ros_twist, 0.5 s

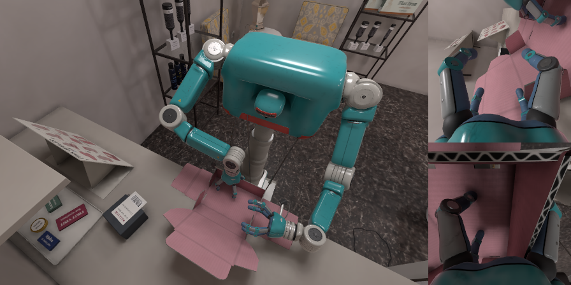R 347 -43 863, 4 1 -100, -67 74 -2, 96, tips 0 -55 123, 55 0 123, 0 54 123, -53 0 123. L 482 77 981, 8 -99 -9, -81 -1 -59, 95, tips 0 54 123, 54 0 123, 0 -54 123, -56 0 123. Base. Camera 745 63 1696, -56 -27 -79, -44 90 1

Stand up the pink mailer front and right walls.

right_twist: {linear: {x: 0.000, y: 0.000, z: 0.000}, angular: {x: 0.00, y: 0.00, z: 0.00}}
right_gripper: {position: 0.081}
right_thumb: {thumb_x: 0.000, thumb_y: 0.000, thumb_z: 0.000}
right_index: {index_x: 0.000, index_y: 0.000, index_z: 0.000}
right_middle: {middle_x: 0.000, middle_y: 0.001, middle_z: 0.002}
right_ring: {ring_x: -0.002, ring_y: 0.000, ring_z: 0.000}
left_twist: {linear: {x: -0.104, y: 0.014, z: 0.001}, angular: {x: -0.04, y: -0.12, z: -0.22}}
left_gripper: {position: 0.095}
left_thumb: {thumb_x: 0.000, thumb_y: 0.000, thumb_z: 0.000}
left_index: {index_x: 0.000, index_y: 0.000, index_z: 0.000}
left_middle: {middle_x: 0.000, middle_y: 0.000, middle_z: 0.000}
left_ring: {ring_x: 0.000, ring_y: 0.000, ring_z: 0.000}
cmd_vel: {linear: {x: 0.000, y: 0.000}, angular: {z: 0.000}}
